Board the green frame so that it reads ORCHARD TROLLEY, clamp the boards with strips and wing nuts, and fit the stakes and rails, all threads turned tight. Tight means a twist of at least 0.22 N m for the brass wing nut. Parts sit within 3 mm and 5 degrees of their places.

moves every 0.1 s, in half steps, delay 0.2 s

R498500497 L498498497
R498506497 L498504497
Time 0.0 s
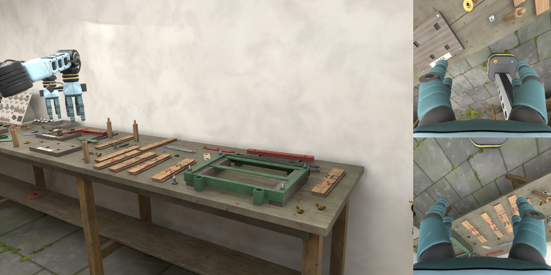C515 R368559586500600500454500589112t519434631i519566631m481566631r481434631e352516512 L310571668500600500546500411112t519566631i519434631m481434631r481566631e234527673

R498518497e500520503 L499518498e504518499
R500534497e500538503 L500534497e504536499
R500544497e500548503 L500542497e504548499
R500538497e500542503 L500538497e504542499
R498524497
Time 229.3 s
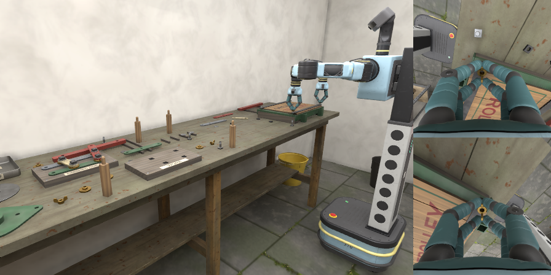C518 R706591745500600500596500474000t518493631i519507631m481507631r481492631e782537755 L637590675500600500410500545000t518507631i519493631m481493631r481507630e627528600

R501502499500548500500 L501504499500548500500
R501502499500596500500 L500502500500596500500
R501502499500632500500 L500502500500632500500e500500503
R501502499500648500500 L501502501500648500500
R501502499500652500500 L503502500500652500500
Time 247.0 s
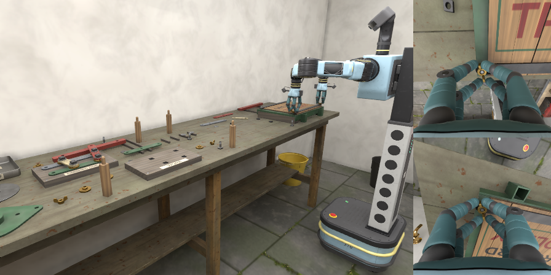C518 R706593745499600500448500415006t518486631i519508630m481515632r481492630e782529755 L637593676500600501573500568007t519508629i519485632m481493630r481515632e627525600

Rr500496501 Lt500504501
R501494499t500501500i500502500m500499500 L501494499t500502501
R501486499 L501484499i500501500m500499500
R501476499 L501472499
R501466499 L501462499t500501500m500499500
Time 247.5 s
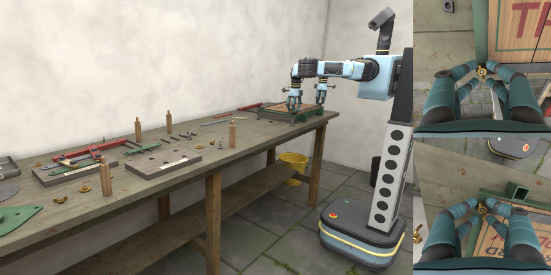C518 R706592745499600500448500415014t519485631i519515631m481515631r481486631e782529755 L637592676500600501573500568014t519514631i519484631m481486631r481516631e627525600

R501454499 L493456490500494500500t500509500i500492500m500491500r500507500
R501442499 L477454478500486500500
R501436499501500499500 L453460456500470500500
R501434499e491468497 L427468434499450501500t500502500r500503500
R500442497e493474499 L408474416500436500500e516496422
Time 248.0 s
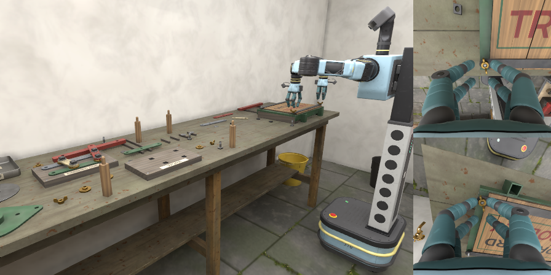C518 R706581745500600500448500415014t519485631i519515631m481515631r481485631e783526755 L632583671500600501566500575029t519523631i519477631m481478631r481522631e627523596

R500456497 L398478407499430499500
R501472499 L397480405500428500500
L397482405497428500500
L397482405497428500500
L397482405499430501500
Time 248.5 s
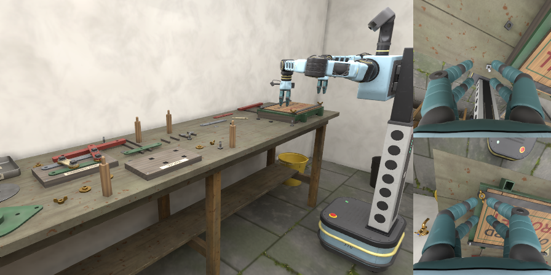C518 R706574745500600501448500415014t519485631i519515631m481515631r481485631e782522755 L613579654500600501526499597030t519523631i519477631m481477631r481523631e631524580

L398482407499432501500
L405484411499434501500
L416486420497442500500
L430488434497450503500
L448490451497462503500
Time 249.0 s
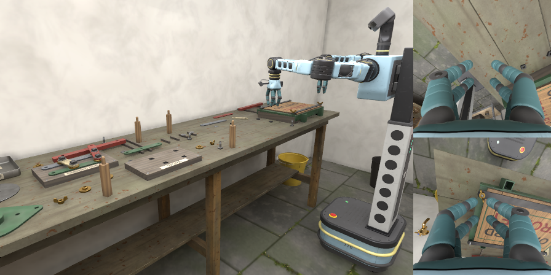C518 R706574745500600501448500415014t519485631i519515631m481515631r481485631e782522755 L592575636501600501477500597030t519523631i519477631m481477631r481523631e634525572

L465492467499474501500
L480494481499484501500
hold
hold
L501498499
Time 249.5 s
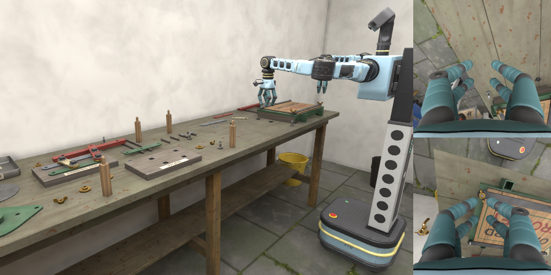C518 R706574745500600501448501415014t519485631i519515631m481515631r481485631e782522755 L584574629501600500459500591030t519523631i519477631m481477631r481523631e634525572

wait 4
R503500500
hold
hold
B500501500
B500503500
B500507500
B500512500
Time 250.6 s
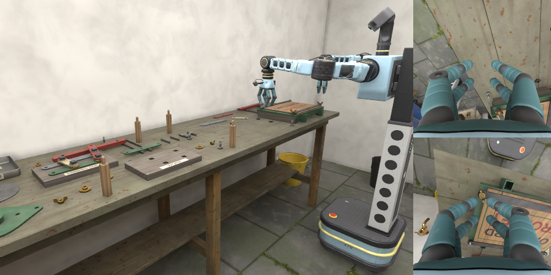C518 R706574745500600500448500415014t519485631i519515631m481515631r481485631e782522754 L583574628500600500459500591030t519523631i519477631m481477631r481523631e634525571

B500516500
B500520500
B500524500
B500527500
B499531500
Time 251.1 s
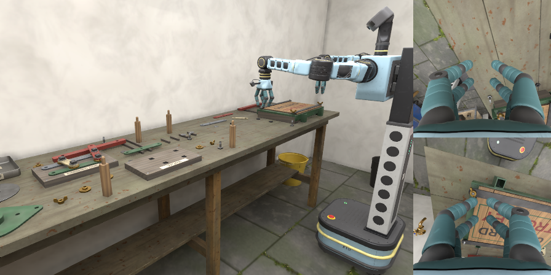C518 R700574739500600500448500415014t519485631i519515631m481515631r481485631e775522748 L577574622500600500459500591030t519523631i519477631m481477631r481523631e628525565

B499535500
B500538500
B500541500
B500545500
B499548500
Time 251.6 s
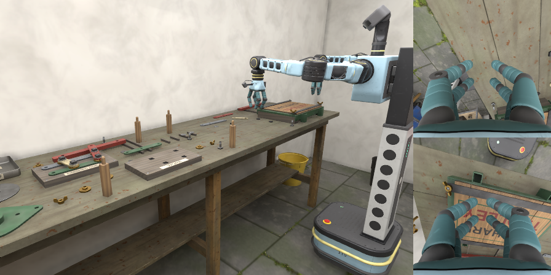C518 R686574725500600500448500415014t519485631i519515631m481515631r481485631e762522735 L564574608500600500459500591030t519523631i519477631m481477631r481523631e614525551

R503498497 B499551500
B499553500
B500556500
B500559501
B500561500
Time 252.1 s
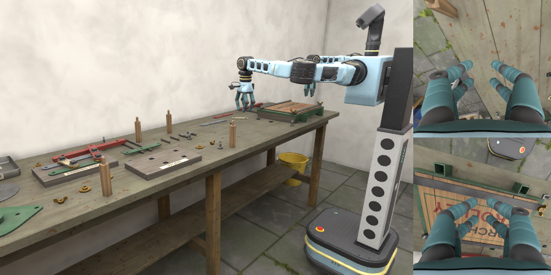C518 R667574705500600501448500415014t519485631i519515631m481515631r481485631e743522715 L544574589500600500459500591030t519523631i519477631m481477631r481523631e595525532

B500563500
B499564500
B499566500
B499568500
B500569500
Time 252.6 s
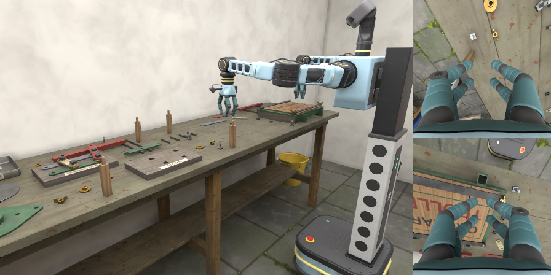C518 R643574681500600500448500415014t519485631i519515631m481515631r481485631e719522691 L521574565500600500459500591030t519523631i519477631m481477631r481523631e571525508

B499570500
B499571500
B499571500
B500571501
B500571501
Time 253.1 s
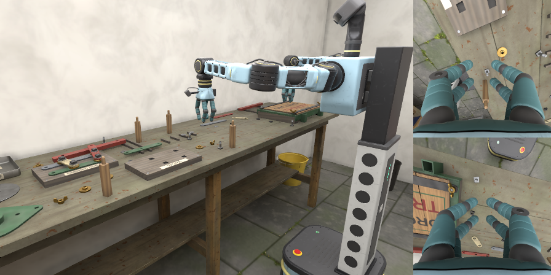C518 R617574655500600501448501415014t519485631i519515631m481515631r481485631e693522664 L494574538500600500459500591030t519523631i519477631m481477631r481523631e545525481

B500571500
B499571500
B499571500
B499570500
B500568500
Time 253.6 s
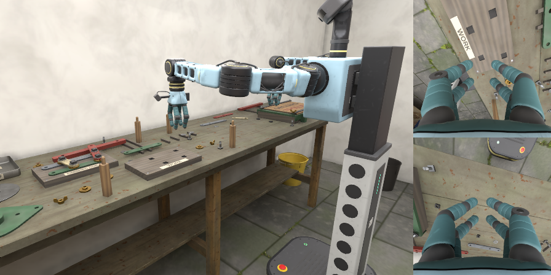C518 R590574628500600500448501415014t519485631i519515631m481515631r481485631e666522637 L467574511500600500459500591030t519523631i519477631m481477631r481523631e519525454

B500566500
B500565500
B499564500
B499562500
B499560500
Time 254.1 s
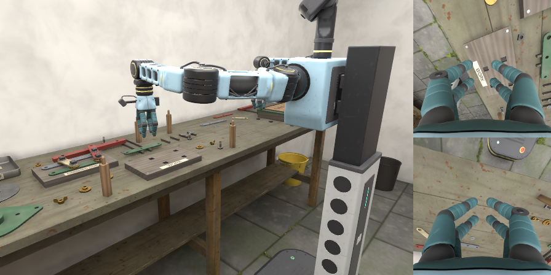C518 R563574600500600500448501415014t519485631i519515631m481515631r481485631e641522612 L440574483500600500459500591030t519523631i519477631m481477631r481523631e494525429

B500557500
B500555500
B500552500
B499549500
B499546500
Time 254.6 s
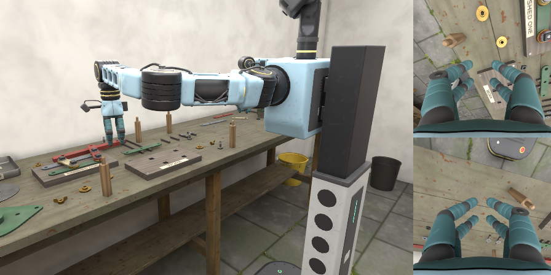C518 R544574581500600501448501415014t519485631i519515631m481515631r481485631e620522591 L421574464500600500459500591030t519523631i519477631m481477631r481523631e472525407

B500543500
B500540500
B500536500
B499532500
B500529500
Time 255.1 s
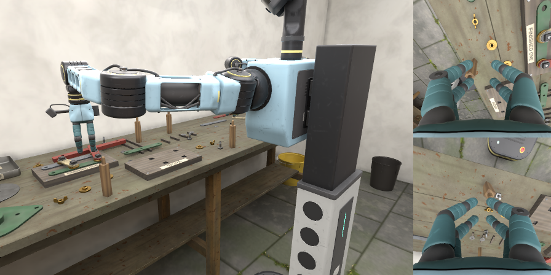C518 R528574565500600501448501415014t519485631i519515631m481515631r481485631e605522575 L405574448500600500459500591030t519523631i519477631m481477631r481523631e457525391

B500525500
B500521500
B499517500
B500514500
B500510500
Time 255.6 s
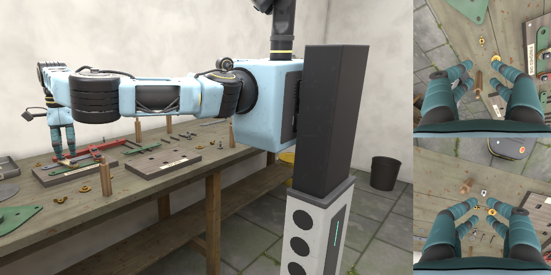C518 R519574556500600501448501415014t519485631i519515631m481515631r481485631e596522565 L397574439500600500459500591030t519523631i519477631m481477631r481523631e448525382

B500505500
hold
hold
hold
hold
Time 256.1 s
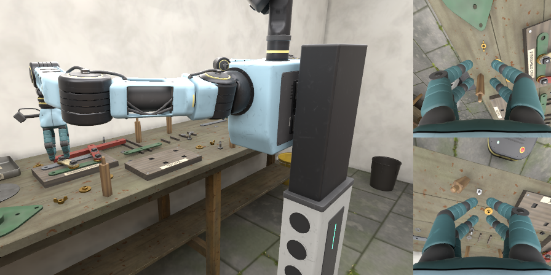C518 R518574554500600500448500415014t519485631i519515631m481515631r481485631e594522564 L395574437500600500459500591030t519523631i519477631m481477631r481523631e446525380

hold
hold
hold
hold
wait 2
L500508500t500492500i500508500m500508500r500495500
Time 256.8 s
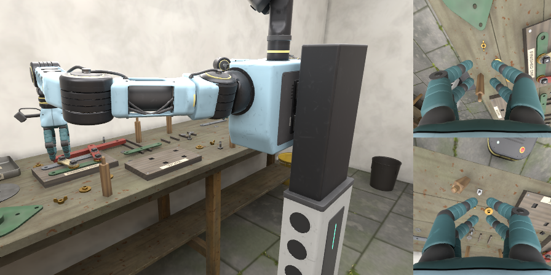C518 R518574554500600501448501415014t519485631i519515631m481515631r481485631e594522564 L395574437500600500459500591030t519523631i519477631m481477631r481523631e446525380

L499522499500498500500t500490500i500510500m500510500
L494544497500496500500t500495500i500505500m500505500r500495500
L491564497t500496500i500505500m500505500r500495500
L487578496500494500500i500503500m500503500r500495500
L487582496501494501500t500498499i500503499m500503499r500497499
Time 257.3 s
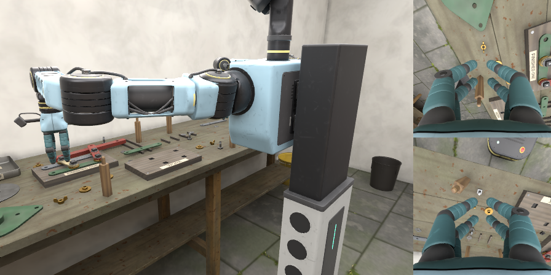C518 R518574554500600501448500415014t519485631i519515631m481515631r481485631e594522564 L394580437500600499457501590015t519515631i519484631m481484631r481517631e446527380

L487584496501494501500t500494498i500509497m500509497r500492497
L487584496501494501500t500498499i500503499m500503499r500497499
L490574496501494501500t500496499i500506498m500506498r500494498
L491564495t500503502i500497502m500497502r500502502
L494548497500496503500t500503501
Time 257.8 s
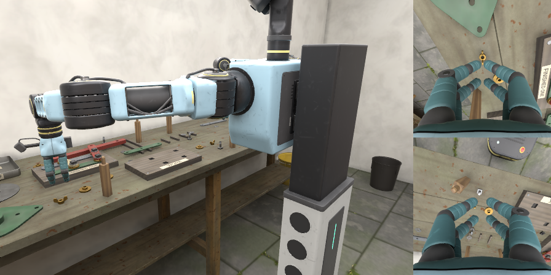C518 R518574554500600501448501415014t519485631i519515631m481515631r481485631e594522564 L391598436501600500453500588003t519510630i519491629m481491629r481511629e444530383

L497538497i500496502m500496502
L501530499t500501500
L503528500
L503524500
L503520500
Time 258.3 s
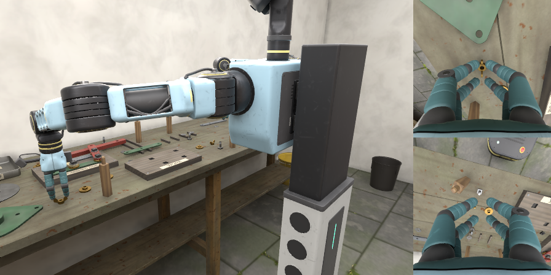C518 R518574554500600501448501415014t519485631i519515631m481515631r481485631e594522564 L390608436500600500452500588009t519513631i519488631m481488631r481513631e444532385

L503512500
hold
hold
Lt500495500i500505500m500505500r500494500
hold
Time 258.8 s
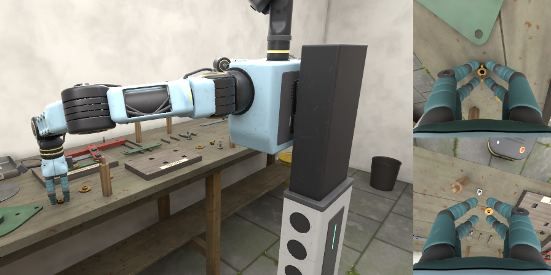C518 R518574554500600501448501415014t519485631i519515631m481515631r481485631e594522564 L390610436500600500452500588009t519513631i519488631m481488631r481513631e444533385

Lt500495500i500505500m500505500r500494500
Lt500495500i500505500
Lt500496498i500507497m500507497r500492497
Lt500492495i500514492m500515492r500485492
Lt500488493i500520488m500520488r500480488
Lm500519489r500481489
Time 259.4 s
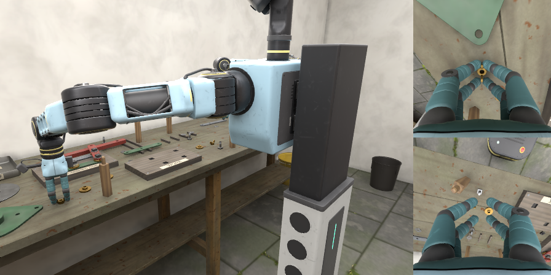C518 R518574554500600501448501415014t519485631i519515631m481515631r481485631e594522564 L390610436500600500452500588000t519508631i519492632m481491632r481508632e444533385

Lt500489495i500518491m500518490
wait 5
L501496501
hold
hold
L503498500
hold
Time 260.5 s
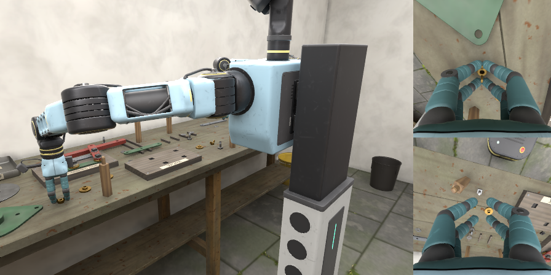C518 R518574554500600501448501415014t519485631i519515631m481515631r481485631e594522564 L390610436500600500452500588000t519507630i519493631m481492631r481507631e443533385

hold
R501500501500494500500t500492500i500508500m500508500r500492500 L503490500
R500500506500484500500 L503480500
R496498510500466500500r500493500 L503468500
R493498516500450500500 L503456500
R489496523500432500500 L503438500
R487496526500418500500 L503424500
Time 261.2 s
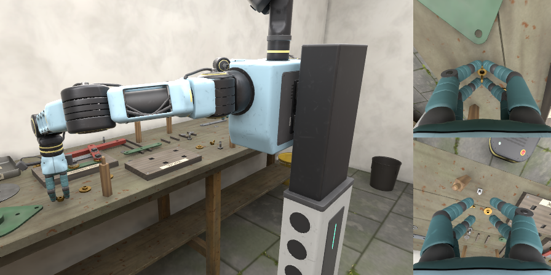C518 R517574555500600500458500409028t519477631i519522631m481522631r481478631e593523564 L390607436500600500452500588000t519507630i519493631m481492631r481507631e444532384

R485496530500408500500 L503412500
R485496530500404500500 L503410500
R485498530500402500500 L503418500e501480501
R485500527500402500500 L503432500500500497500e500478506
R487502526500402503500 L501450499e497484506
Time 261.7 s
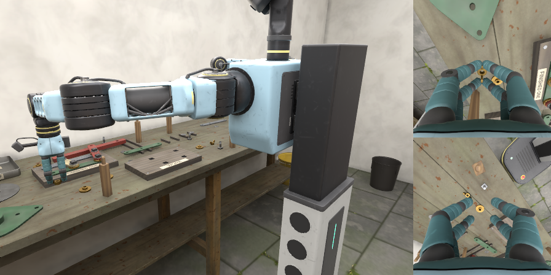C518 R514573561501600500518500402029t519477631i519523631m481523631r481477631e590524564 L390591436499600500452499588000t519507630i519493631m481492631r481507631e445529382

R487504526500404503500 L501466499
R488508524501404501500
R488518522500410500500
R491544519500436500500 L503496500
R492570517500464500500e489522500
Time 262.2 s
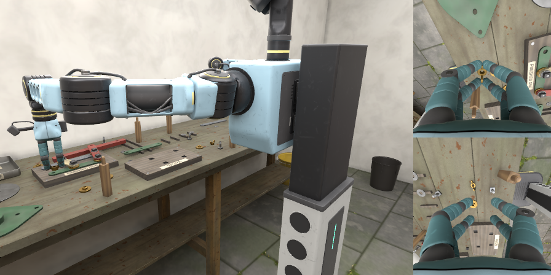C518 R510575567500600500582500442030t519477631i519523631m481523631r481477631e587525564 L390582436501600500452500588000t519507630i519493631m481492631r481507631e445526382

R496580513e492524500
R500574506e496522502
R503554500
R503534500
R501518499
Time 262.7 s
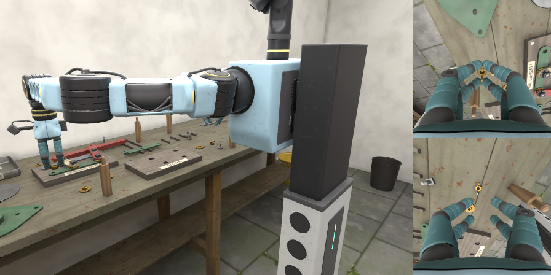C518 R509589569501600500590499456030t519477631i519523631m481523631r481477631e585529564 L390582436501600500452500588000t519507630i519493631m481492631r481507631e445526382

hold
R503502500
hold
hold
hold
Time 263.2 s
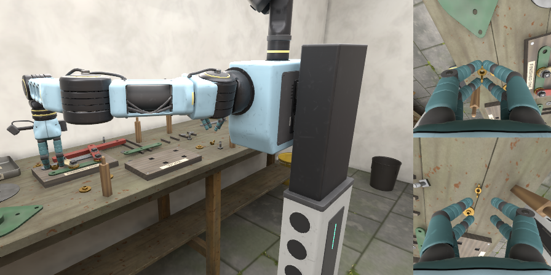C518 R509591569500600500590500456030t519477631i519523631m481523631r481477631e585530564 L390582436501600500452500588000t519507630i519493631m481492631r481507631e445526382

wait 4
R501506501500502500500t500506500i500490500m500494500r500505500
R502514504500506500500
R502522507501510501500t500506500i500495500m500494500r500505500
R502528510501512501500t500506500i500496500m500494500r500505500
R500530511501514501500m500495500r500505500
R500532511500514500500t500502499i500496499m500496499r500504499
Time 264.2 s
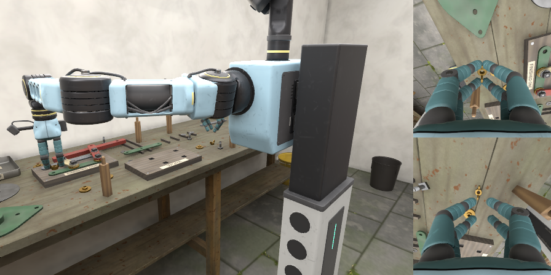C518 R508594570500600500588500452014t519484631i519515631m481517631r481482631e585531564 L390582436501600500452500588000t519507630i519493631m481492631r481507631e445526382

R500532511499516501500t500506498i500490497m500491497r500509497
R500532511499514501500t500501500i500499500m500499500r500502500
R502532510500514500500i500502501
R500532508501512501500t500498501
R500530506
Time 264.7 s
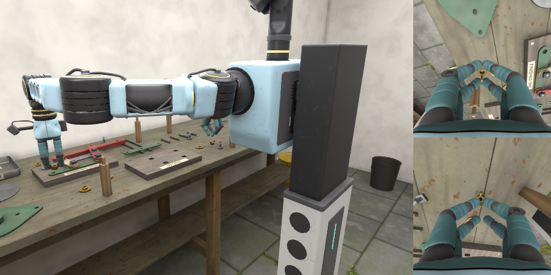C518 R508601573500600500582500443005t519489631i519510630m481511631r481488630e583534564 L390582436501600500452500588000t519507630i519493631m481492631r481507631e445526382

R503528503t500499500
R504526501
R503524500
R503522500
R503518500
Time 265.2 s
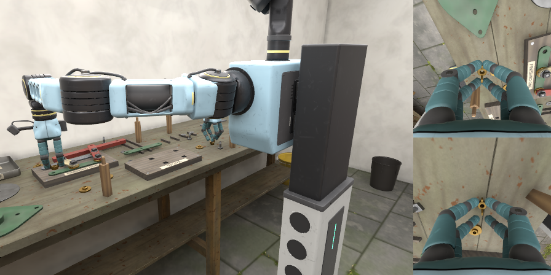C518 R508608574500600500580500440009t519487631i519512631m481512631r481488631e583537563 L390582436501600500452500588000t519507630i519493631m481492631r481507631e445526382

R503512500
hold
hold
Rt500505500i500495500m500495500r500505500
hold
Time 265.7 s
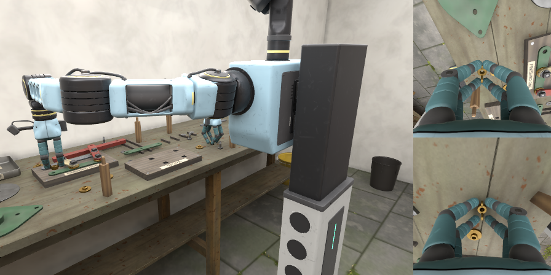C518 R508610574500600500580500440009t519487631i519512631m481512631r481488631e582538563 L390582436501600500452500588000t519507630i519493631m481492631r481507631e445526382

Rt500505500i500495500m500495500r500505500
Rt500505500i500495500m500495500r500505500
Rt500503499i500495498m500495498r500505498
Rt500507496i500487494m500488494r500512494
Rt500511493i500481489m500481489r500519489
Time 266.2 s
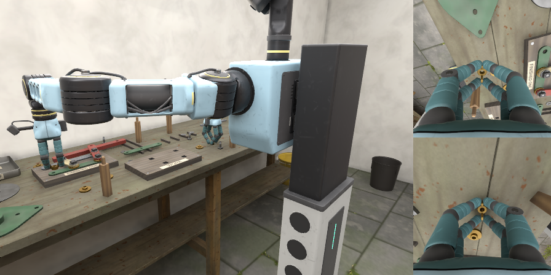C518 R508610574500600500580500440001t519492632i519509632m481508632r481491632e582538563 L390582436501600500452500588000t519507630i519493631m481492631r481507631e445526382

Rt500512493i500481489
Rt500511494i500482490
Rt500511495
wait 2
R503490500 L503488500
R503478500 L504476501
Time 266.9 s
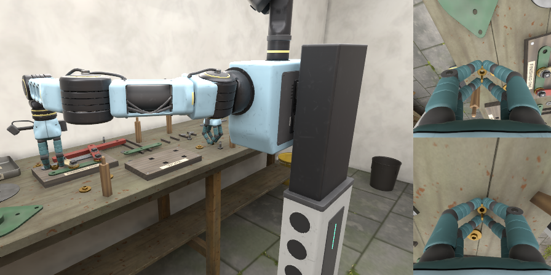C518 R508610574500600500580500440000t519493630i519507631m481507631r481493631e582538563 L390582436501600500452500588000t519507630i519493631m481492631r481507631e445526382

R501464499 L509456511
R501450499 L518442525499498501500
R498430496 L536442556499490501500
R495412490500496500500 L553456583500482500500
R484406476499478499500 L565474603500476500500
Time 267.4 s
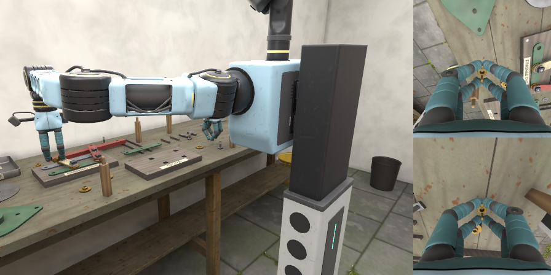C518 R508602573499600500580501440000t519493630i519507631m481507631r481493631e583535563 L392574440500600500450500587000t519507630i519493631m481492631r481507631e444525384

R473410461499456499500 L570488613500474500500
R468426453499448499500e464468494 L573496615500474500500
R470444456500452500500 L573500615500474500500e484484567
R478462465500464500500 L573498615501474499500
R485474478500476500500 L573498615501474499500t500490496i500519490
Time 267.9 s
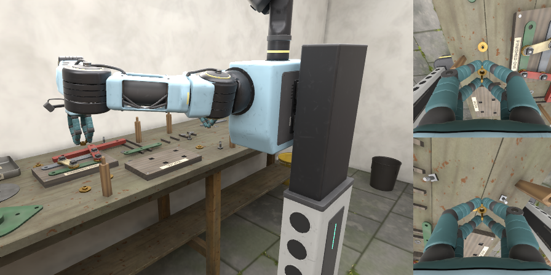C518 R502584566500600500594500465000t519493630i519507631m481507631r481493631e579528563 L407571465500600499434500575000t519507630i519493631m481492631r481507631e441522395

R493486487 L574496617503476500500
L574498617501476501500
R501498499500498500500 L573498615501476501500
L573498615500474500500
L573498615501474499500
